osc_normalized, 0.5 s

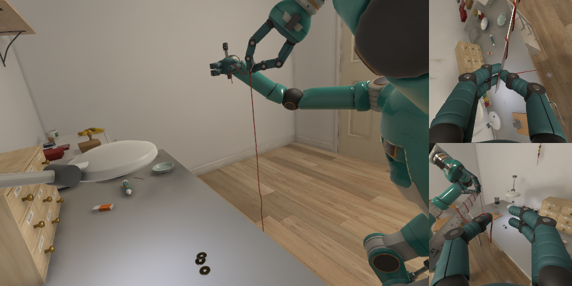R 628 -80 385, -10 99 -5, 99 10 0, 27, tips 0 -23 145, 12 22 147, -12 22 147. L 498 138 387, 73 -11 -68, -68 -22 -70, 0, tips 0 6 144, 12 -4 146, -12 -6 147. Camera 418 726 395, 31 -90 -30, -95 -29 -13

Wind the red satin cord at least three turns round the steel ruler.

[0.031, -0.220, -0.132, 0.000, 0.000, 0.000, 0.57, 0.000, 0.000, 0.000, 0.000, 0.000, 0.000, 0.000, 0.000, 0.000, 0.022, 0.019, 0.032, 0.000, 0.000, 0.000, 1.00, 0.000, 0.000, 0.000, 0.000, 0.000, 0.000, 0.000, 0.000, 0.000]
